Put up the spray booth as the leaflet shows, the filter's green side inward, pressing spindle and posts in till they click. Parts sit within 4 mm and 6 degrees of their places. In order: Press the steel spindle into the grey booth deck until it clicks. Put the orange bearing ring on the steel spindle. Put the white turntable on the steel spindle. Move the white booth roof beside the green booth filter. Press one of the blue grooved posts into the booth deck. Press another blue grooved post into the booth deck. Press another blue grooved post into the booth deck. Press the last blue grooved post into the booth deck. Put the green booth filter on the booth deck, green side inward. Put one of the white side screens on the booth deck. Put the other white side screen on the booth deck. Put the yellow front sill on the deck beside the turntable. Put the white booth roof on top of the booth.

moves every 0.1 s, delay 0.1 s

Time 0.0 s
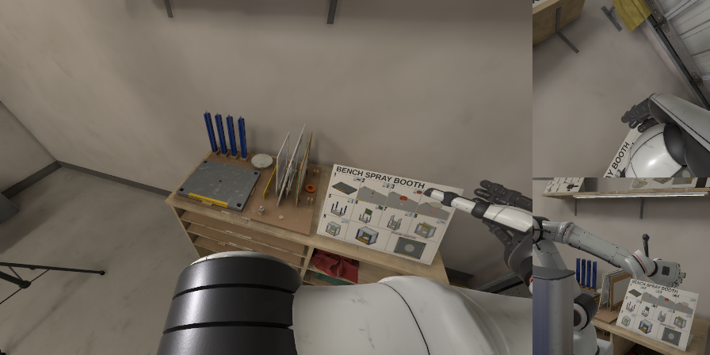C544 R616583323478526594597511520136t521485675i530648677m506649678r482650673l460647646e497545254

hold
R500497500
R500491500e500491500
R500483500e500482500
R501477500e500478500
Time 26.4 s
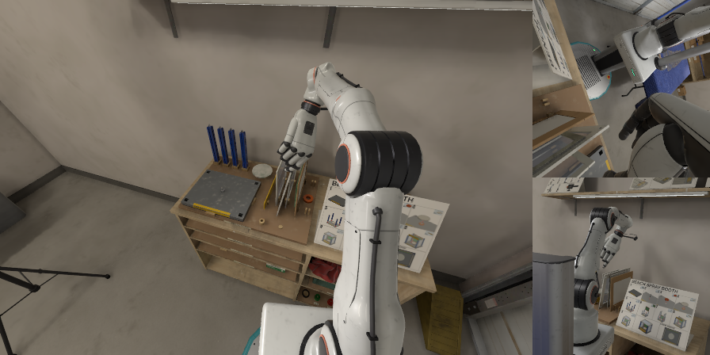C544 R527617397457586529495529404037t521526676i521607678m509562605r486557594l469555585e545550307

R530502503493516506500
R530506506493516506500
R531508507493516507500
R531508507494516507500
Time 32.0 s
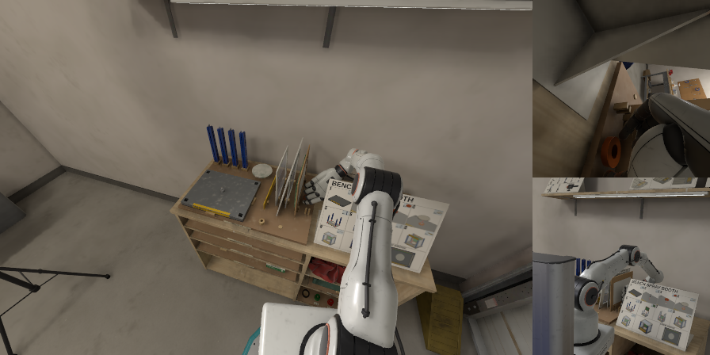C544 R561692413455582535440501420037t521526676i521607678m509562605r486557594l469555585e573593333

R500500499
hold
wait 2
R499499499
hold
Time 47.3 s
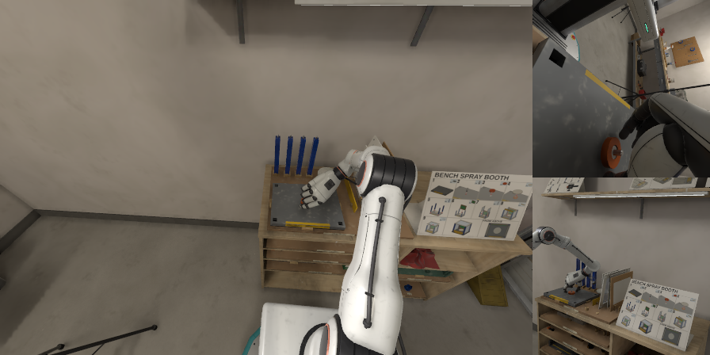C544 R555686403455582535439501421040t521524677i521609678m509562605r486557594l470555584e569577327

R501487501501497499500
R503486503501495498500
R505486505502493497500t500498500i500502500
R506486506503491496500t500492500i500508500
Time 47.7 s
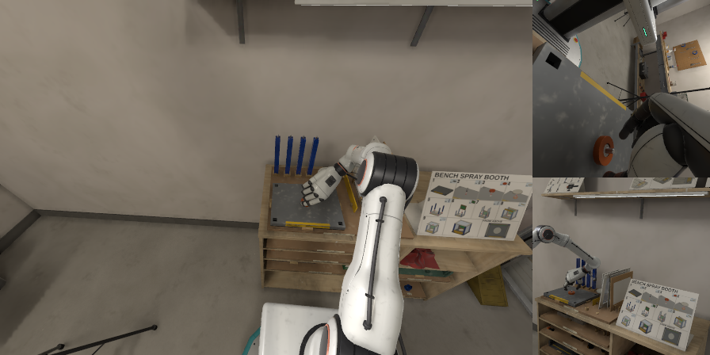C544 R556681404456583534443503418040t521524677i521609678m509562605r486557594l470555584e568575326

R507487508504489494500t500487500i500513500
R508490510505486493500t500484500i500516500
R508494510505485493500t500483500i500516500
R509496511505484493500t500483500i500516500
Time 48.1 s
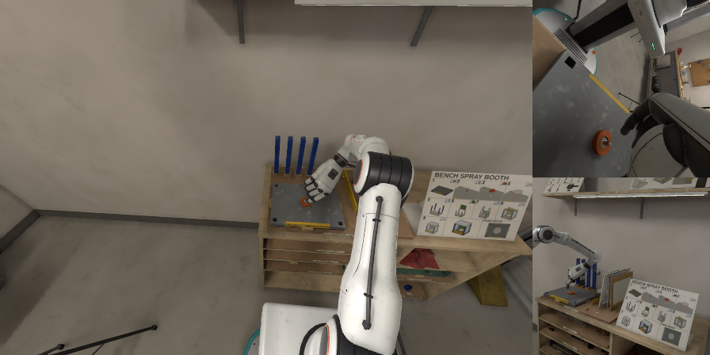C544 R559675407457584532458512410059t521512677i521622678m509562605r486557594l470555584e566576328

R510495511506484492500t500484500i500516499
R510496511506485492500t500487499i500512499
R509495511506485492500
R509495510506485492500
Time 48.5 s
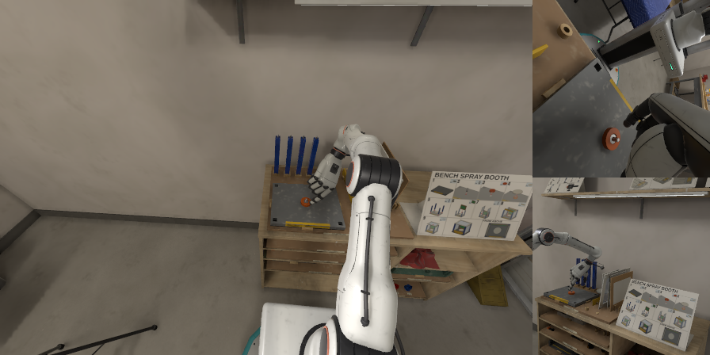C544 R564674412459587529482523404092t521490677i521644677m509562605r486557594l470555584e564580330

R510495510506484492500
R510495511506485492500
R510495511506485492500
R509495510506485492500
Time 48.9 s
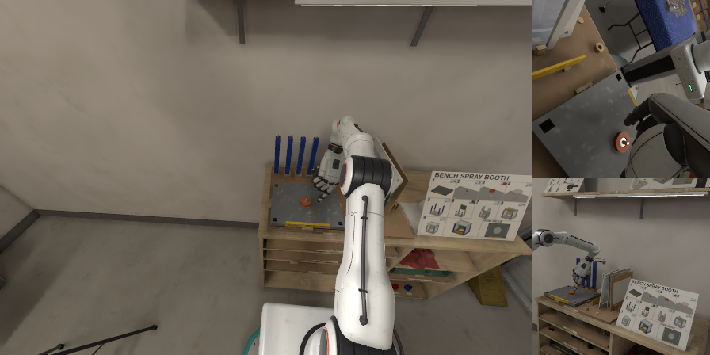C544 R568672417462589527508532406095t521487676i521646677m509562605r486557594l470555584e561582332

R509495510506485492500
R510495511506485492500
R510496510506485492500
R509498510506485492500
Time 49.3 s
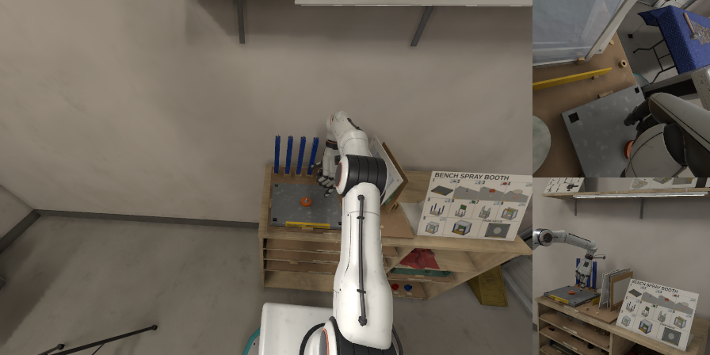C544 R573670422466591526533537413095t521487676i521646677m509562605r486557594l470555584e558581332

R509499510506485492500
R510500509506485492500
R509501509506485492500
R509503509506485492500
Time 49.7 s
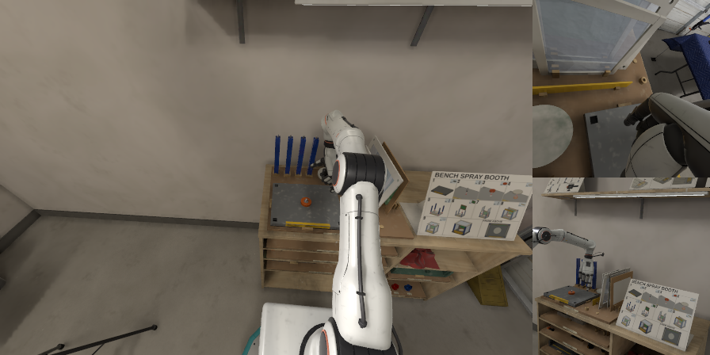C544 R578670426471592526557538427095t521487676i521646677m509562605r486557594l470555584e556578331

R509505509506485492500
R510505509507485492500
R510506509507485492500
R509505509506486493500
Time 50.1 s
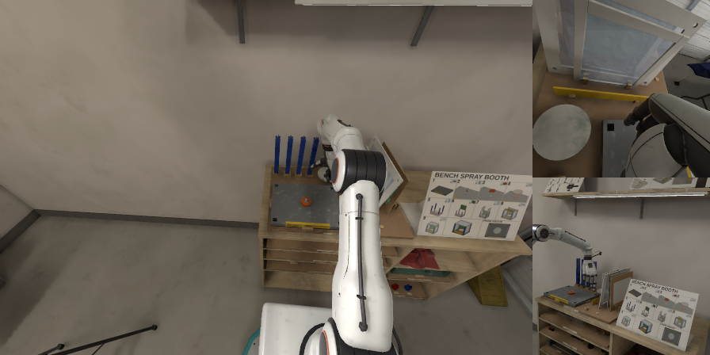C544 R582672431475593527577536447095t521487676i521646677m509562605r486557594l470555584e554574329

R509506508506486493500
R510505508507485492500
R510505508507485492500
R509505508506485492500
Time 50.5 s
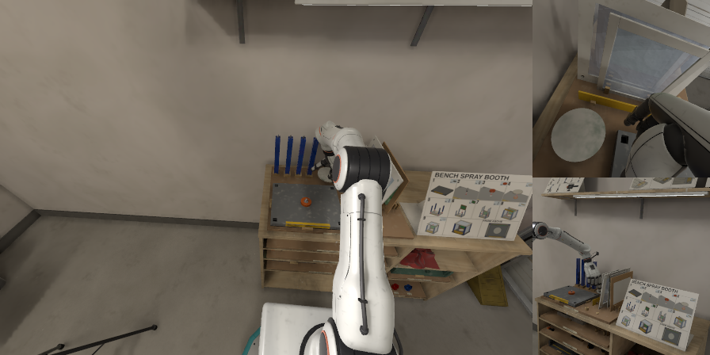C544 R586675436479593529590530470095t521487676i521646677m509562605r486557594l470555584e553571327

R510506508506485492500
R510506508507486493500
R510506508507486493500
R511506508507485492500
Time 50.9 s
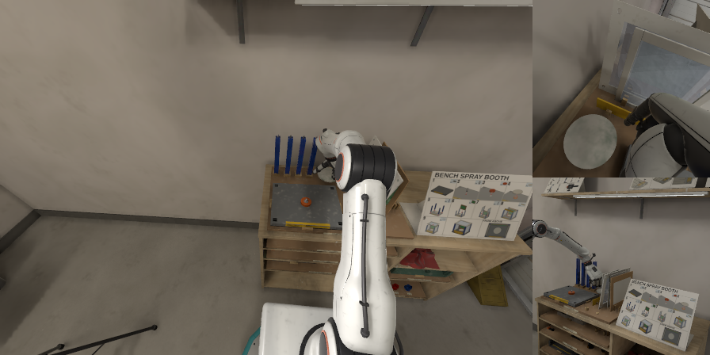C544 R591678440483593532598520494096t521487676i521646677m509562605r486557594l470555584e554568325

R510506508506485493500
R509505507506487494500
R509504507506488494500
R507504505505490495500
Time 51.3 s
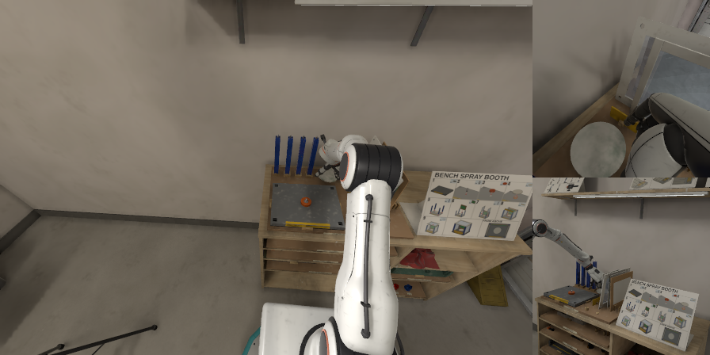C544 R595680445485592536598509518096t521487676i521646677m509562605r486557594l470555584e556568324

R506503503504492496500
R504502502503495498500
R502501501502497499500
R501500500501499499500
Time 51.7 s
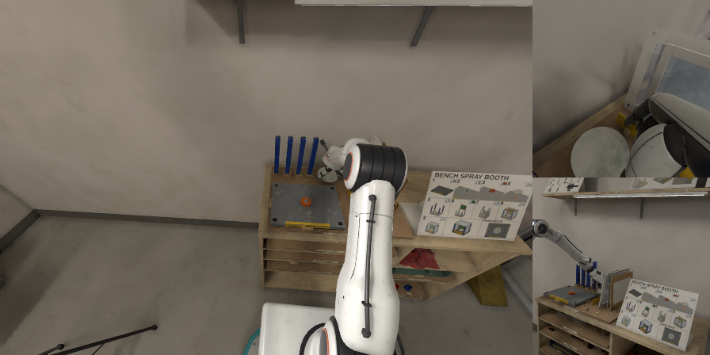C544 R597682447486591538595502531096t521487676i521646677m509562605r486557594l470555584e558568324

hold
hold
hold
hold
hold
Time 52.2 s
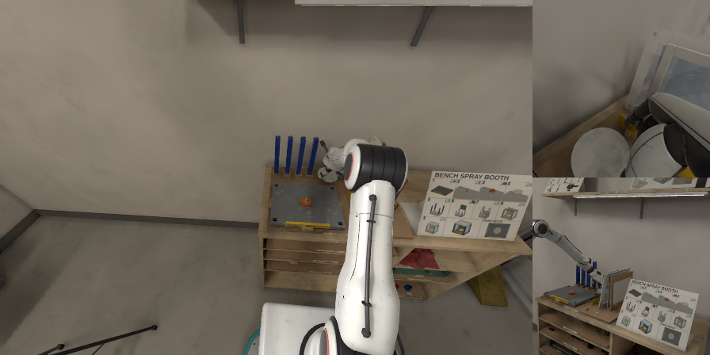C544 R598682447486591539595501532096t521487676i521646677m509562605r486557594l470555584e558568324

R501499499
hold
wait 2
R500501502
R499503505501500500500
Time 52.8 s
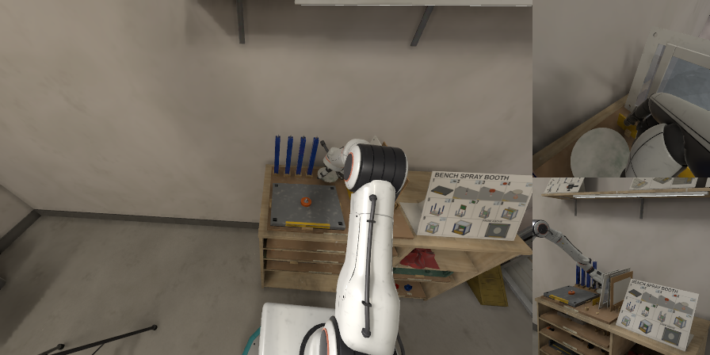C544 R598682448486591539595501532096t521487676i521646677m509562605r486557594l470555584e558568324

R497506508501500499500
R496508510502501499500
R496510511502501499500
R496511509
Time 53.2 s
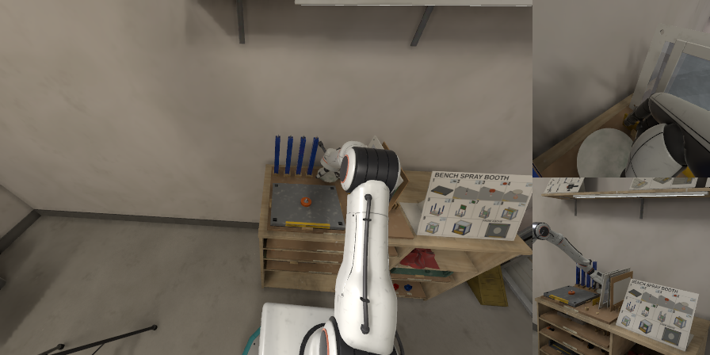C544 R597686452487590541595500531096t521487676i521646677m509562605r486557594l470555584e558572327

R497509506
R499507503
R500505500
R500503499
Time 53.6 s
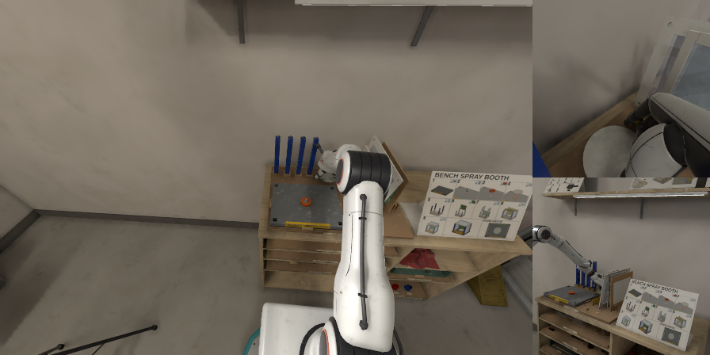C544 R596690455488590541595499531096t521487676i521646677m509562605r486557594l470555584e557576330

hold
R500499499
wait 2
Rt500507501i500492501
hold
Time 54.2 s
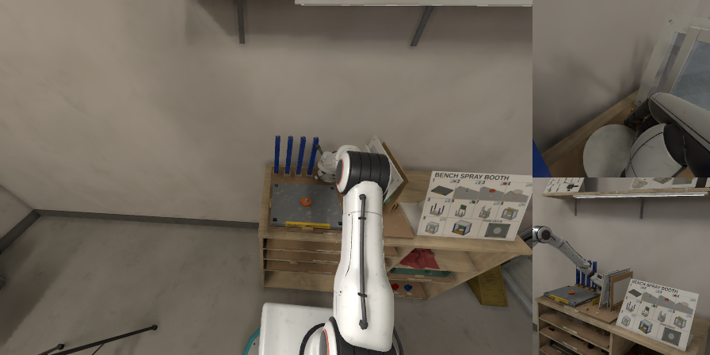C544 R596691454488590541595499531095t521487676i521645677m509562605r486557594l470555584e557577330

Rt500506500i500494500
Rt500503500i500496500
Rt500503500i500495500
Rt500504500i500495500
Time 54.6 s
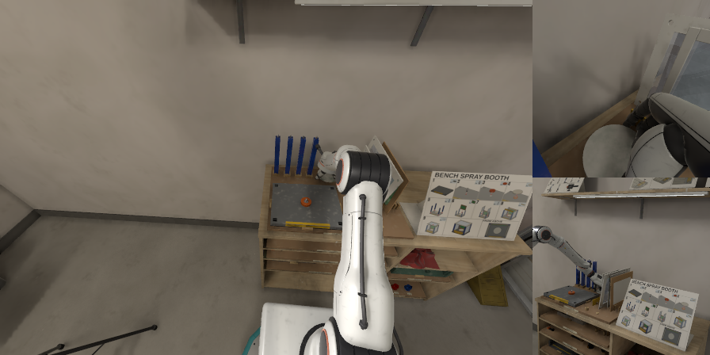C544 R596691454488590541595499531082t521496677i521636678m509562605r486557594l470555584e557577330

Rt500504500i501500500
Rt500504501i501495501r500500499
Rt500509502i500488502m500500496r500500496l501501497
Rt500514502i500482502l501501496
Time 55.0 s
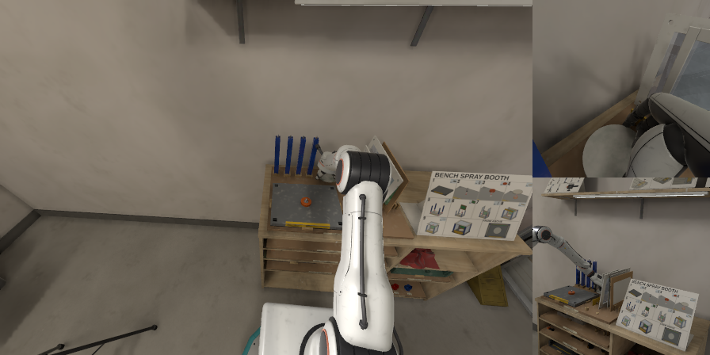C544 R596691454488590541595499531080t521497677i522634678m509562605r486557593l470555584e557577330

Ri500484501m500500495r500500496
Rt501515501i501485501m500500496r500500496l501501496
Rm500500496r500500496
Rm500500496r500501496l500501497
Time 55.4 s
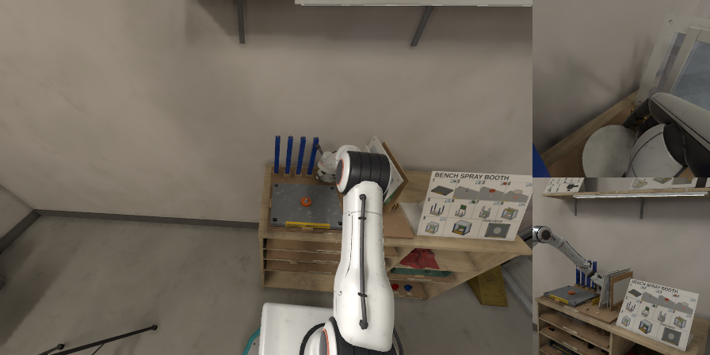C544 R596691454488590541595499531078t521498677i521633678m509562598r486557587l470557579e557577330

Rm500500496r500501496l500501497
R500497499m500500496r500501496l500501497
R500495499m500500496r499501496l500501497
R500492499m500501496l500501497
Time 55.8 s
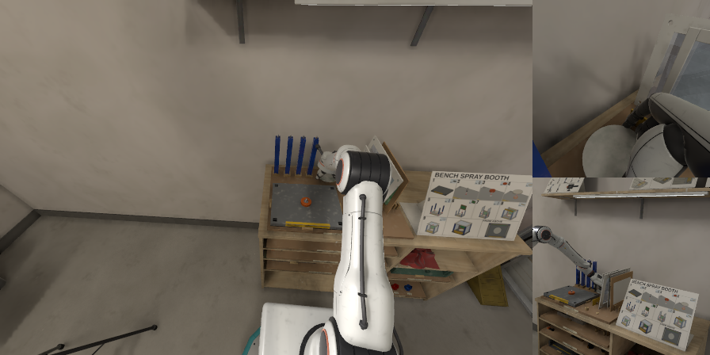C544 R596690454488590541595499531078t522498677i521633678m509562593r486558582l470558575e557577330

R500488499r499502498
R498485497500501500500
R495483493
R491482488500502500500m500501499r500502499
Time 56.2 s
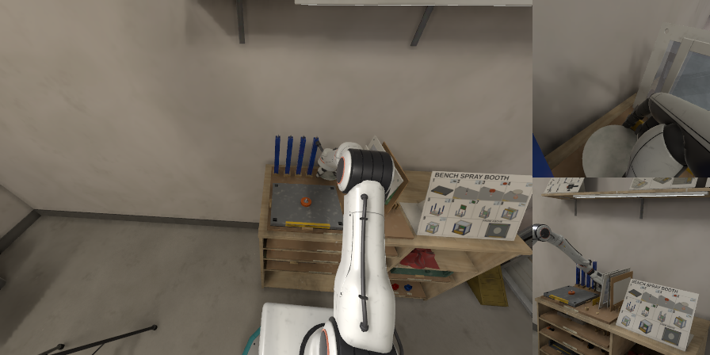C544 R595685454488590541595499530079t522498677i521633678m509563590r486560580l469559572e557574328

R488483482500504500500
R483486476500505500500
R477489471500506500500
R473492465499507500500
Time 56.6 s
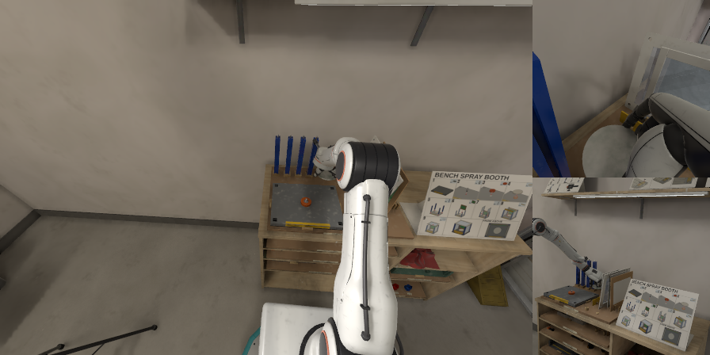C544 R589679446491590543597498524079t522498677i521633678m509564589r486561579l469559572e553566323

R471495461499507500500
R469496459499508500500
R469496459499508500500
R469496459498508500500
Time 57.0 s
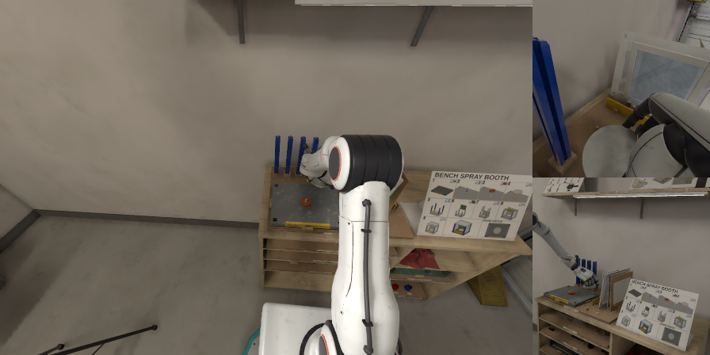C544 R576676430496590544599498513079t522498677i521633678m509564589r486561579l469559572e545556315

R469496459498508500500
R470496461499508500500
R474496465499507500500
R478497469498506501500
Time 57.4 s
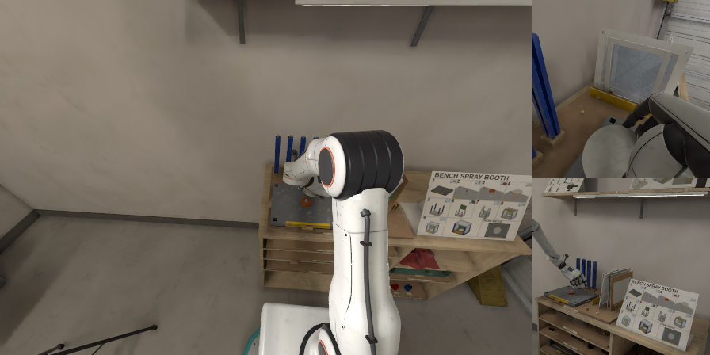C544 R563675413502589545600497501079t522498677i521633678m509564589r486561579l469559572e538550307

R482498475498505501500
R486498481499503501500
R491499487499502501500
R495499492
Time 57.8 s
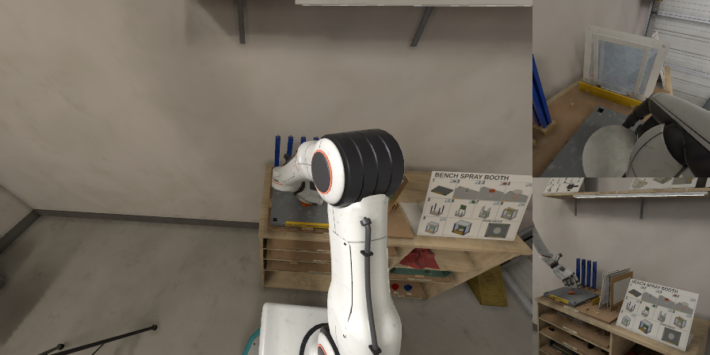C544 R556674404504590544600498494079t522498677i521633678m509564589r486561579l469559572e534547302

hold
hold
hold
hold
R500500499
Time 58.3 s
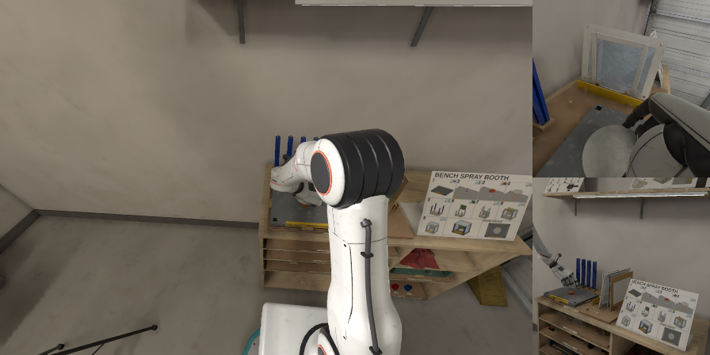C544 R555674403504590543600498494079t522498677i521633678m509564589r486561579l469559572e533546301

R500502499
R500503499
R500504500
R500504500
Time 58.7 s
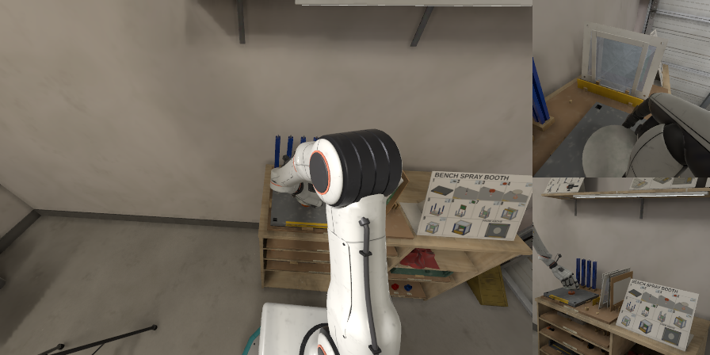C544 R555676403504590543600499494079t522498677i521633678m509564589r486561579l469559572e533547302

R500504499
R501504499
R501504499
R501504499
